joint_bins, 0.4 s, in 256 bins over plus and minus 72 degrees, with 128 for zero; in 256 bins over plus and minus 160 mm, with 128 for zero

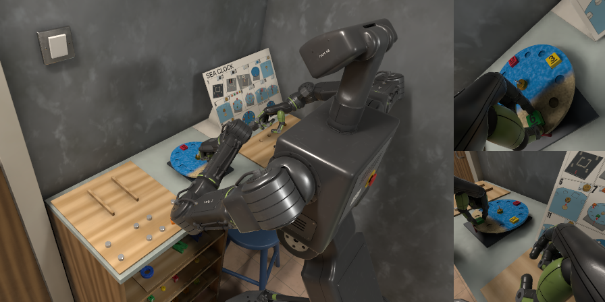R joints -6 86 -19 97 147 -47 -42, 375 -345 96, -20 61 -76, 91 40 9, 13, tips 17 27 107, 17 67 108, 6 43 74, -10 40 66, -21 39 60. L joints 43 -1 -67 98 7 -100 65, 426 -94 53, -2 3 -100, -100 7 2, 9, tips 16 -29 125, 15 -60 126, 6 -45 63, -10 -43 56, -22 -42 51. Torso joints 445. Base. Camera -164 679 864, 45 -65 -61, -77 -63 9

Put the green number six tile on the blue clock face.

128 128 128 128 128 128 128 36 128 128 128 128 128 128 128 128 128 128 128 128 128 128 128 128 128 128 128 128 128 128 40 127 142 131 126 114 131 128 128 128 128 128 128 128 128 128 128 128 128 128
